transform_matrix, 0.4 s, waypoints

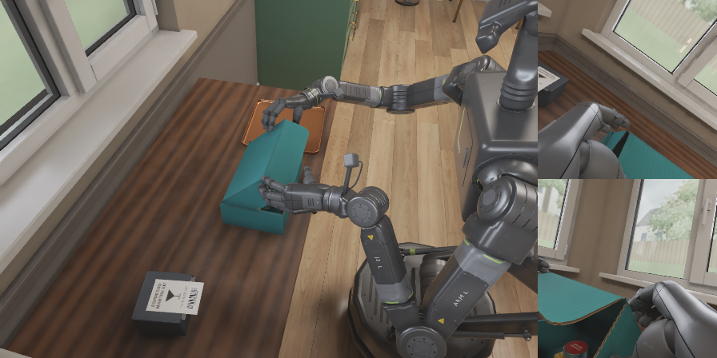R 583 -85 878, 22 77 -60, 68 32 66, 49, tips 14 14 124, 21 78 125, 4 78 125, -12 79 122, -28 81 110. L 513 146 938, 54 -77 -34, -82 -57 0, 96, tips 15 12 123, 22 -97 126, 4 -107 125, -13 -107 121, -28 -104 102. Base. Camera 387 760 1590, 18 -66 -73, -97 -25 -2
right matrix: -0.703 0.676 0.221 0.583 0.550 0.319 0.772 -0.085 0.451 0.664 -0.596 0.878; gripper: 0.049; thumb: 0.014 0.014 0.124; index: 0.021 0.078 0.125; middle: 0.004 0.078 0.125; ring: -0.012 0.079 0.122; little: -0.028 0.081 0.110
left matrix: 0.199 -0.819 0.539 0.513 -0.277 -0.574 -0.770 0.146 0.940 0.004 -0.341 0.938; gripper: 0.096; thumb: 0.015 0.012 0.123; index: 0.022 -0.097 0.126; middle: 0.004 -0.107 0.125; ring: -0.013 -0.107 0.121; little: -0.028 -0.104 0.102
base: 0.000 0.000 0.000

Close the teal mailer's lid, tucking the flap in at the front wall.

right matrix: -0.725 0.642 0.250 0.577 0.548 0.317 0.774 -0.086 0.418 0.698 -0.582 0.865; gripper: 0.034; thumb: 0.016 0.017 0.124; index: 0.020 0.073 0.125; middle: 0.004 0.077 0.125; ring: -0.013 0.079 0.122
left matrix: 0.216 -0.766 0.605 0.516 -0.252 -0.642 -0.724 0.063 0.943 0.004 -0.331 0.981; index: 0.021 -0.105 0.124; middle: 0.004 -0.106 0.125; ring: -0.013 -0.106 0.122
